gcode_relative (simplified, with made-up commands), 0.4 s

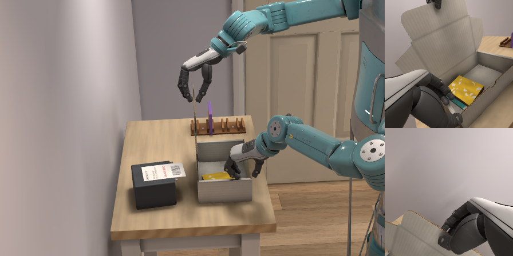R 592 -43 1088, 15 26 -95, 99 -5 14, 7, tips 16 35 124, 21 57 125, 4 57 125. L 470 72 908, -8 -33 -94, -96 26 -1, 29, tips 15 -25 125, 21 -69 125, 4 -68 124. Base. Camera 687 1530 1798, -5 -89 -45, -100 8 -4

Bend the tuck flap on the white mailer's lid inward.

T1 G91 G1 X-5.3 Y0.3 Z-1.3 A-0.3 B-5.2 C-0.5 S0.0
T1 M100 (thumb) -0.9 2.1 0.1
T1 M100 (index) 0.0 -4.3 0.2
T1 M100 (middle) 0.0 -3.8 0.1
T2 G91 G1 X-0.1 Y-0.4 Z-0.1 A0.0 B0.0 C0.0 S29.8
T2 M100 (middle) -0.8 -2.1 1.1
